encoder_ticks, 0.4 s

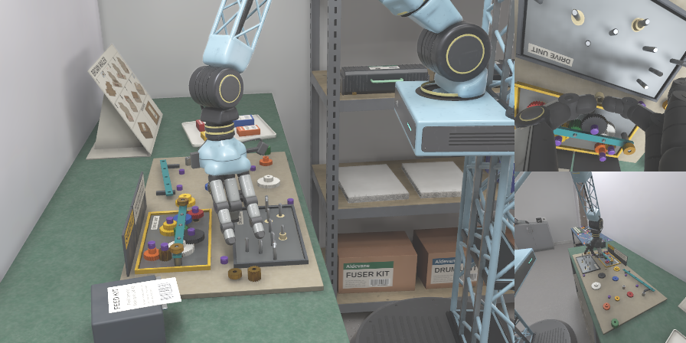R joints -12 40 24 112 -21 32 -67, 575 335 61, -3 7 -100, -43 90 8, 7, tips 0 -17 158, 30 111 168, 0 13 160, -30 111 168. Torso joints 522. Base. Camera 407 1512 639, 8 -92 -37, -100 -7 -3
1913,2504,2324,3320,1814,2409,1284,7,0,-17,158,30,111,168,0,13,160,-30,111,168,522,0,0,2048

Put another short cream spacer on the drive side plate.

1993,2454,2398,3430,1722,2408,1026,0,0,-15,157,30,116,163,0,8,159,-30,116,163,522,0,0,2048
